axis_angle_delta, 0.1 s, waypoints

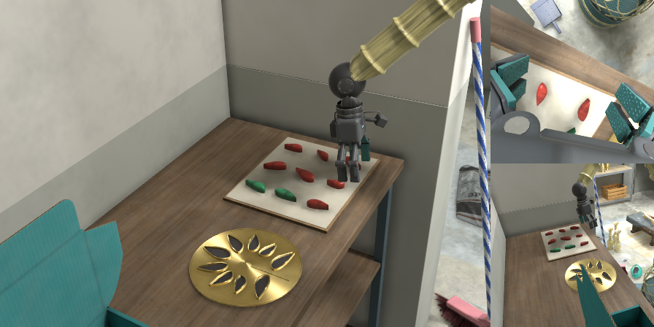R 653 -151 98, -17 8 -98, -22 97 12, 112. Camera 152 960 896, 51 -67 -54, -82 -57 -6

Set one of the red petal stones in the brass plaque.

position: 3.0 -1.2 -1.7; rotation: -0.36 -0.93 0.09 5.3; gripper: 11.2
